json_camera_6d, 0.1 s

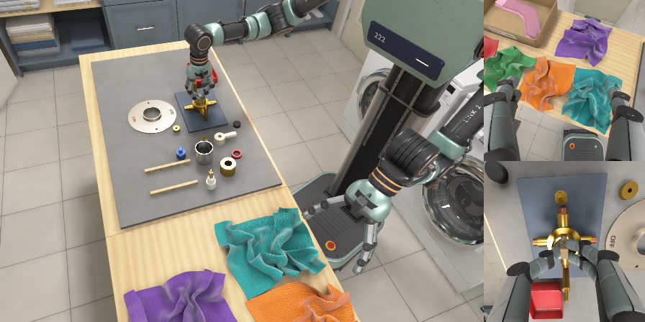R -153 -241 1267, -7 62 78, -93 24 -27, 5, tips 0 -12 145, 12 10 146, -12 11 146. L 193 164 726, -51 77 38, -62 -64 46, 126, tips 0 75 145, 12 -74 147, -12 -74 147. Base. Camera 933, 7 -62 -78
{"right": {"position": [-0.153, -0.241, 1.267], "rotation": [0.355, 0.746, -0.564, -0.932, 0.237, -0.273], "gripper": 0.005, "thumb": [0.000, -0.012, 0.145], "index": [0.012, 0.010, 0.146], "middle": [-0.012, 0.011, 0.146]}, "left": {"position": [0.193, 0.164, 0.726], "rotation": [-0.597, 0.004, -0.802, -0.617, -0.640, 0.457], "gripper": 0.126, "thumb": [0.000, 0.075, 0.145], "index": [0.012, -0.074, 0.147], "middle": [-0.012, -0.074, 0.147]}, "base": [0.000, 0.000, 0.000]}

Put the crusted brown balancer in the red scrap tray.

{"right": {"position": [-0.153, -0.243, 1.265], "rotation": [0.354, 0.747, -0.563, -0.933, 0.235, -0.274], "gripper": 0.000, "thumb": [0.000, 0.015, 0.130], "index": [0.012, -0.011, 0.135], "middle": [-0.012, -0.009, 0.137]}, "left": {"position": [0.193, 0.164, 0.727], "rotation": [-0.598, 0.003, -0.802, -0.617, -0.640, 0.457], "gripper": 0.126, "thumb": [0.000, 0.075, 0.145], "index": [0.012, -0.074, 0.147], "middle": [-0.012, -0.074, 0.147]}, "base": [0.000, 0.000, 0.000]}
